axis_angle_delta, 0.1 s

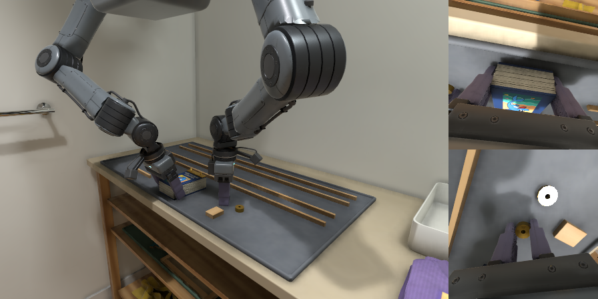R 123 -140 18, 0 0 -100, -76 -65 0, 24. L 44 11 23, 39 -1 -92, 2 100 0, 84. Base. Camera -378 -634 372, 68 68 -28, 71 -71 1

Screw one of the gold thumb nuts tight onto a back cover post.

right position: 0.0 0.0 0.0; gripper: 1.6
left position: 0.0 0.0 0.0; gripper: 7.1
